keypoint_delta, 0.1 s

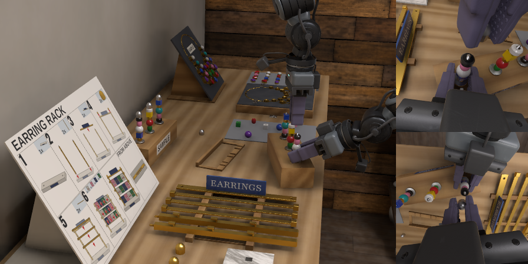R 242 489 1353, 0 100 0, 3 0 -100, 15. L 247 580 1347, -80 50 33, 39 0 92, 26. Base. Camera 655, 0 36 93, 100 -1 0

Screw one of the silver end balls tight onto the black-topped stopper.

R505503494500500485500500513 L500500501490500476510500523 B500500500
